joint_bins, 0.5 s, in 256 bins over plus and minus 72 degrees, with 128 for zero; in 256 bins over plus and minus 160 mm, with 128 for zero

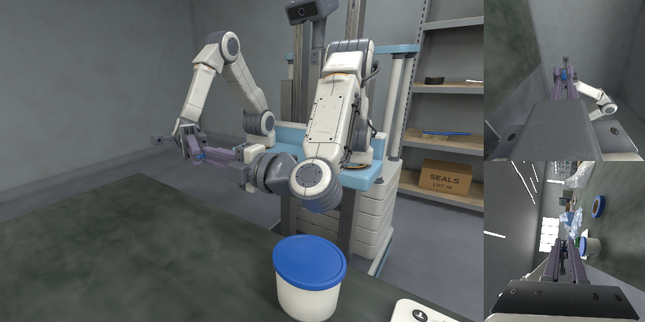R joints -1 27 120 119 73 118, 778 29 188, 53 85 0, 0 0 -100, 13. L joints 12 44 86 81 101 -41, 760 48 188, -3 -100 0, 0 0 100, 10. Torso joints 488. Camera 1086 432 363, -69 -62 -36, -65 76 -5

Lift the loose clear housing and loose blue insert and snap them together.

128 128 128 128 128 128 0 127 131 122 129 128 133 0 128
